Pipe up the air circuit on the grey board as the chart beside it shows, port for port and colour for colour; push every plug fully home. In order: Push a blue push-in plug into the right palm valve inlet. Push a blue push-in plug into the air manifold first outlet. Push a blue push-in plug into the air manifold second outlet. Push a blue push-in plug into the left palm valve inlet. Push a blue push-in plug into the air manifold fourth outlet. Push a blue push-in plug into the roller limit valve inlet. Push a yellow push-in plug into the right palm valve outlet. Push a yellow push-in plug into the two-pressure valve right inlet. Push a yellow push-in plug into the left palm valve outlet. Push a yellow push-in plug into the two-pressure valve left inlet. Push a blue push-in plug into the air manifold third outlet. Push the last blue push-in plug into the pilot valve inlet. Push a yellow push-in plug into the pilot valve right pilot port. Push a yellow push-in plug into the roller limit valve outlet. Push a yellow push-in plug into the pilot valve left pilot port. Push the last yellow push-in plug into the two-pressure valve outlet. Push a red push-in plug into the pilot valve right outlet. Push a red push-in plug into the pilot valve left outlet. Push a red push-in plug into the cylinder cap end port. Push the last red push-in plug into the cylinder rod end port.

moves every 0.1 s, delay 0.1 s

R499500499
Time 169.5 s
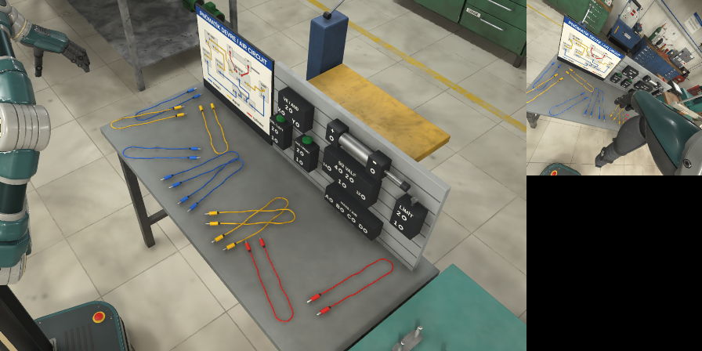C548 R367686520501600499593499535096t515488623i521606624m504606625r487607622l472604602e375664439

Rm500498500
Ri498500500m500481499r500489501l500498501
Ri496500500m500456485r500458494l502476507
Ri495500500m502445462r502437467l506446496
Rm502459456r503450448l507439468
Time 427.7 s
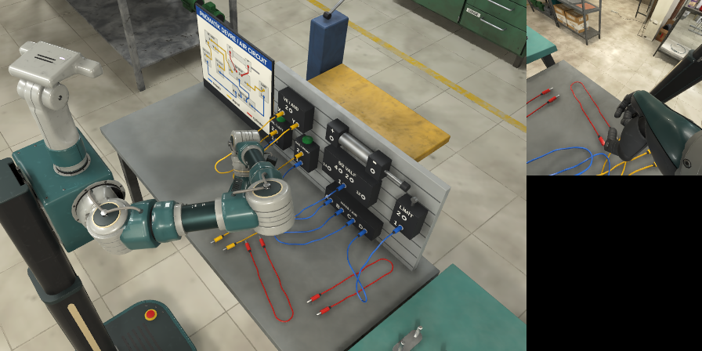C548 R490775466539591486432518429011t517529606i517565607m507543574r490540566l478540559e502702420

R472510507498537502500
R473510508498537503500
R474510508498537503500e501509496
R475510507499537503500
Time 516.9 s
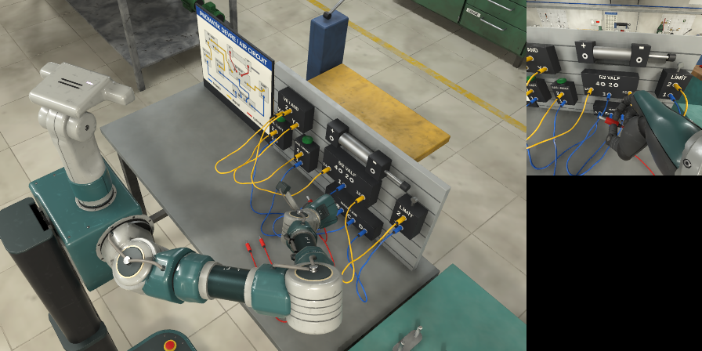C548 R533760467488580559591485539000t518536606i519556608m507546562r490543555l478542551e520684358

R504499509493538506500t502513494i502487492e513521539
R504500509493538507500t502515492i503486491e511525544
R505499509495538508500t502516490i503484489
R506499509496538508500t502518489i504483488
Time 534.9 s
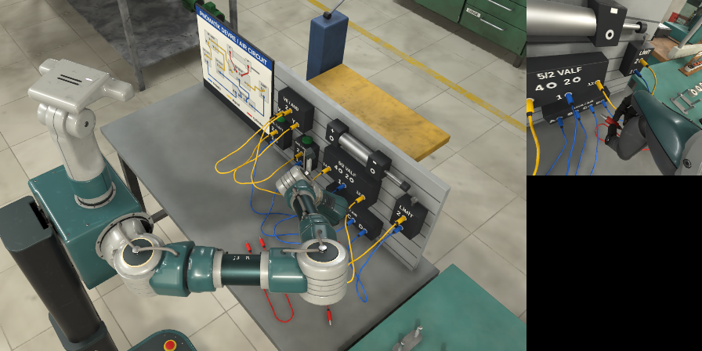C548 R545768466500593536599506485000t519535607i519556608m507545563r490543556l478542551e526697377

R495511479502464499500t500507497i501493496e490504450
R495513479502464500500t500508496
R495516479501465501500i502492495
R495517480501466501500t500509495i502491494
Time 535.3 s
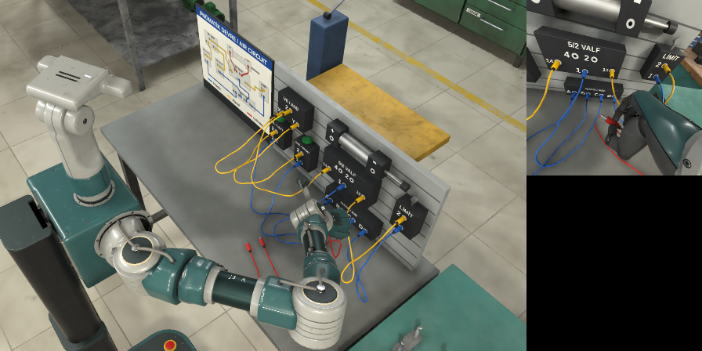C548 R542773457482593532593505536000t519535607i519556608m507545563r490543556l478542551e522698357

R497512484502471501500e494490488
R497509487502477500500e497487497
R498506490501481500500e498497497
R497507490501481500500e498511493
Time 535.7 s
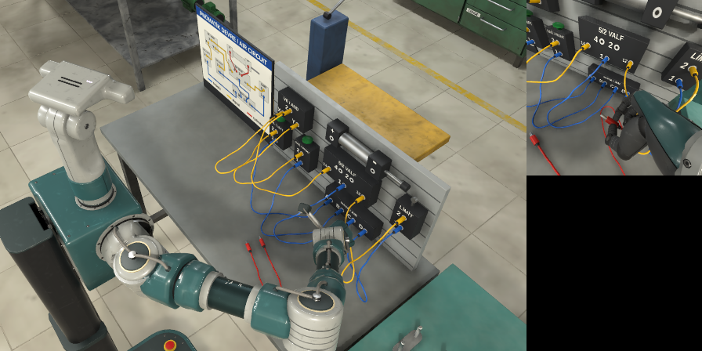C548 R541778450471592525572504569000t519535606i519556608m507545563r490543556l478542551e519695350

R496510489501479501500t500506498i501493496e497523490
R495511488501478501500t500503499i501495497e496529490
R494510488502477501500e497531492
R494512486502473501500r500500501l500499501e498530498
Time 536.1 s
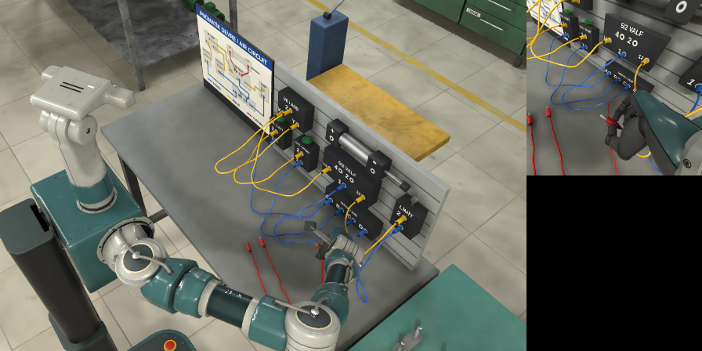C548 R540783445464592517549503587001t519535607i519556608m507545563r490543556l478542551e518702347

R493517483502468502500t500504498
R493522482502464502500t500505498
R493524482502463502500t500506497i501494496e506521525
R493527482501464502500t500507497i501493496r500500499e506520530
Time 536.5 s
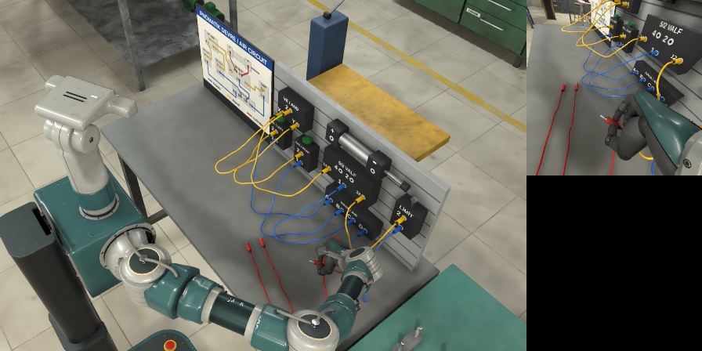C548 R538790437459591501505502600001t519535607i519556608m507545563r490543557l478541551e519713349

R492528481501465502500t500508496i502492495e505519533
R493529483501470501500t500509496i502491495l501501499e504519532
R494527487501475501500i502491494
R496523491500483501500i501492495
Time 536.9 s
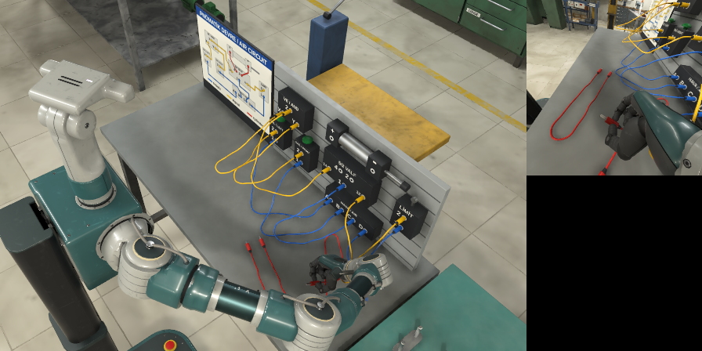C548 R536802429461590483460500592000t519535606i519556608m507545563r490543556l478542551e521721361

R497519494499489500500t500505498i501494497r500501500
R498514497t500504498i501496497
R498509500l500500501
R499504500
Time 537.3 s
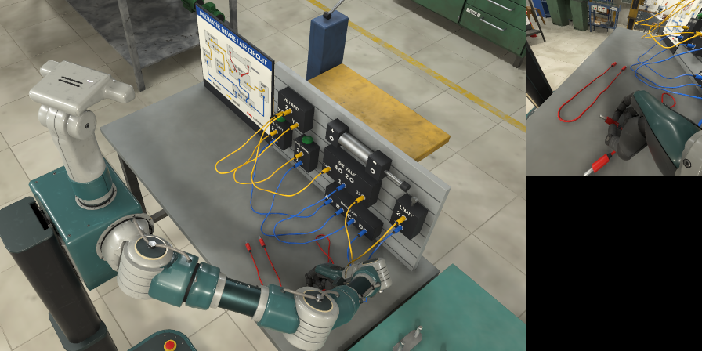C548 R535810427463590477448500585000t519535606i519556608m507545563r490543556l478542551e521727368

Rm500500501r500499501l500499501
R499499500
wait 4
R499501501
R499502501
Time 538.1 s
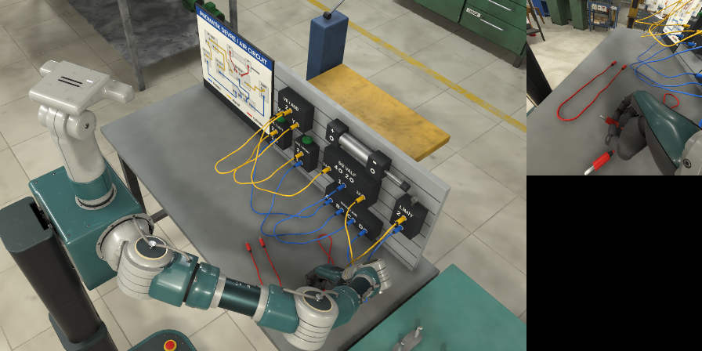C548 R536811427463590477448500585000t519535606i519557608m507545564r490542557l478541552e521727368

R498503500
R498504500
R498505500
R499505500
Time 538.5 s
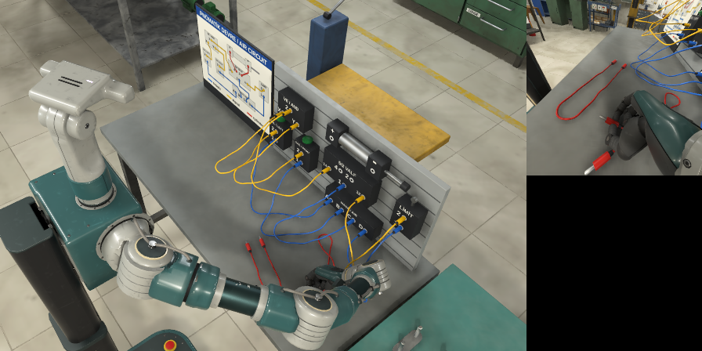C548 R535812427463590477448500585000t519535606i519557608m507545564r490542557l478541552e521728369

R499504500
R499504500
R498505500t500505498i501494497
R499499500t500506498r500501499
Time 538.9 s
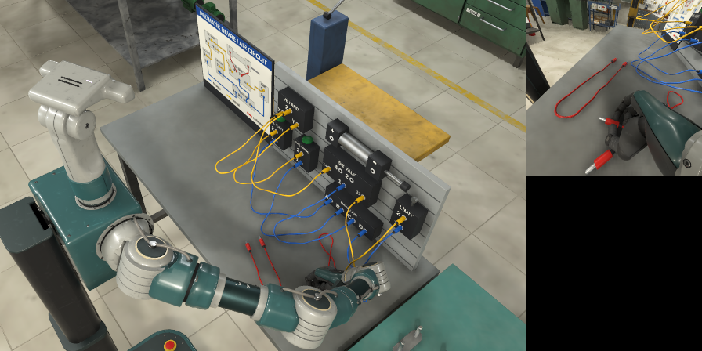C548 R536814427463590477448500585001t519535606i519556607m507545564r490542557l478541552e521730370

Rt500507498i501493497m500500499l501501499
hold
hold
hold
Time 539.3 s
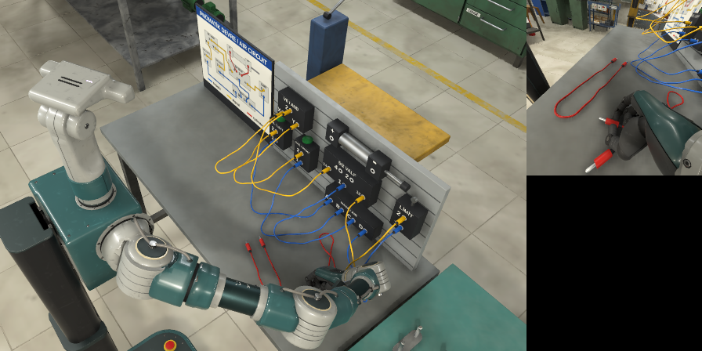C548 R536814427463590477448500585000t519535606i519556607m507545563r490543556l478542551e521730370

R498500500
hold
Rt500503499i500497499
Rt500499500i500501500
hold
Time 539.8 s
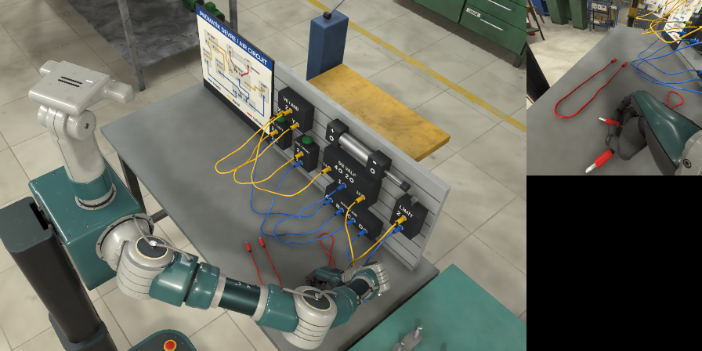C548 R536814427463590477448500585001t519535606i519556608m507545563r490543556l478542551e521729370

Rt500498500i500502500
Rt500497501i500503500
Rt500496500i500504500
Rt499494501i499506500m500499505r500498503l500498504
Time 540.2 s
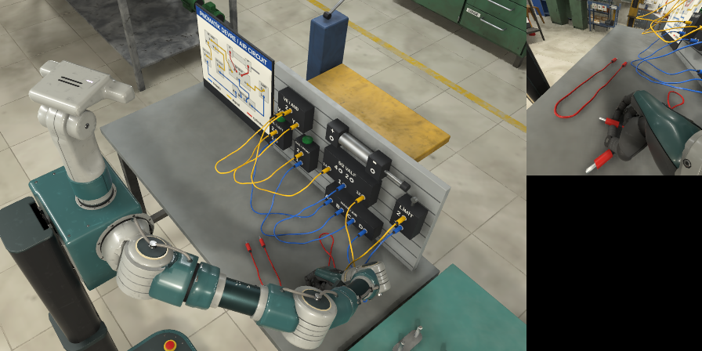C548 R536814427463590477448500585005t519532607i519559608m507545563r490543556l478542551e521730370

Rt499494501m500499506r500499503l500499503
Rt499497500i499503500m499500507r500498506l501498506
Rt498498499i499501500m499500506r500499503l500499503
Rm500500505l500500503
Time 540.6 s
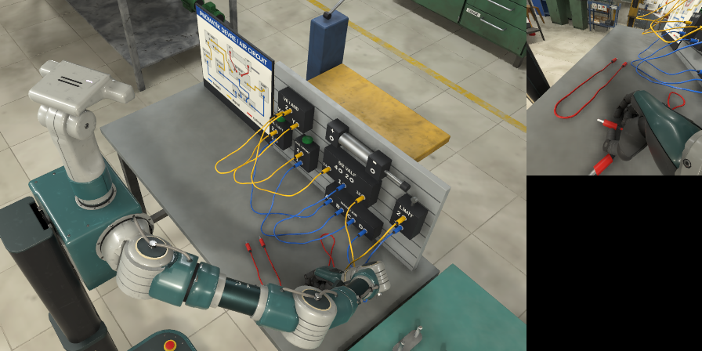C548 R536814427463590477448500585012t518527607i518565608m506544570r490541561l479540556e521729370

Rr500500502l500500502
R499498499t500502500m500500502r500499504l501499503
R500497499i500498499l501499502
R501492500t501504499i501495498m500500497r500500499l500500498
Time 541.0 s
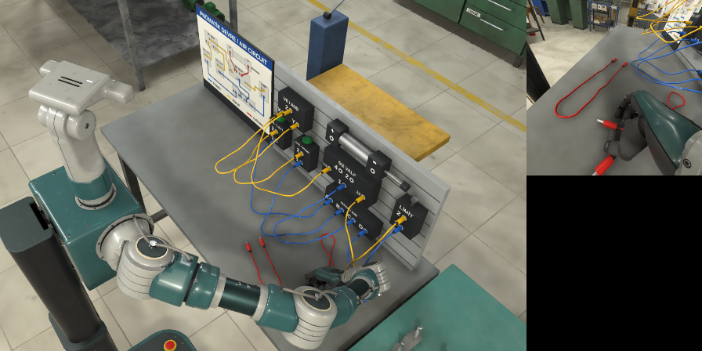C548 R536814427463590477448500585012t517527606i518565608m506544574r490540564l479539559e521729370

R503488501t500500501i500501500m500500499r500500499l500500499
R504487500t500500501m500500501r500500501l500500501
R503490500
R501494500500499501500i500501501
